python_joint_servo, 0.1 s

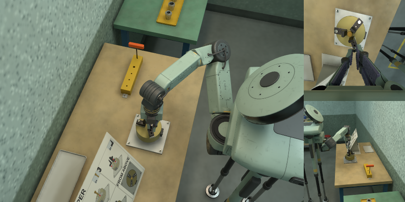R joints 75 114 -57 130 -51 97 142, 516 6 171, 0 -1 -100, -98 -21 0, 8. Torso joints 619. Base. Camera 349 616 1351, 14 -52 -84, -96 -29 1
arm.servo_j([1.303, 1.997, -1.002, 2.261, -0.884, 1.694, 2.481])
arm.gripper.move(0.008)
torso.move(0.619)
base.move(0.000, 0.000, 0.000)

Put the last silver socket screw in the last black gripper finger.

arm.servo_j([1.284, 1.948, -1.039, 2.319, -0.936, 1.664, 2.532])
arm.gripper.move(0.000)
torso.move(0.620)
